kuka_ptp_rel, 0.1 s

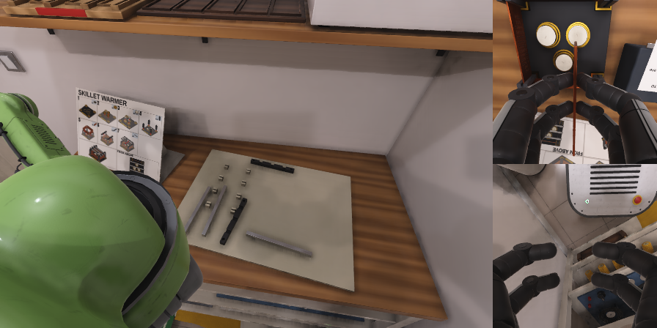R joints -4 -41 -8 136 147 105 61, 172 -189 768, 1 0 -100, 0 100 0, 34, tips 19 -25 130, 18 25 131, -18 25 131, -18 -25 130. L joints 87 32 62 14 127 139 -21, 106 753 1051, 0 -1 -100, -49 87 -1, 0, tips 19 7 146, 18 -7 147, -18 -7 146, -18 7 146. Torso joints 750. Base. Head 39 46. Camera 92 54 1598, 54 44 -72, 63 -77 0

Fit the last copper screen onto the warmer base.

R: PTP_REL {A1 0.03, A2 -0.05, A3 0.07, A4 0.17, A5 -0.12, A6 0.27, A7 -0.15}
L: PTP_REL {A1 1.94, A2 2.03, A3 -2.12, A4 -0.51, A5 0.61, A6 -0.97, A7 -1.11}
L: GRIP(0.6)
SET_torso({t1 -1.1})
